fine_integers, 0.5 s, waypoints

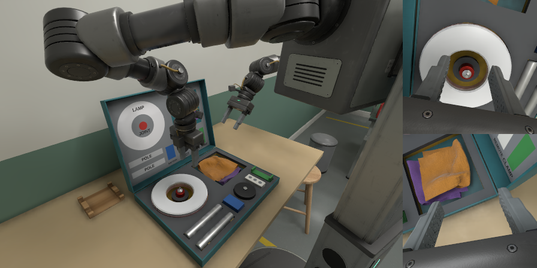R 432 73 169, -8 59 -80, 99 13 0, 70. L 291 342 148, 4 -9 -99, -95 -33 0, 50. Base. Camera -225 582 546, 77 -43 -47, -48 -88 2
43226,7275,16908,-17207,-19565,-5622,6982,29122,34195,14766,25088,-17905,1290,4989,0,0,0

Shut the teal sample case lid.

52284,6335,26945,-15904,-13556,-9319,6982,18526,52216,15925,26446,-16740,360,4989,-11,1,4
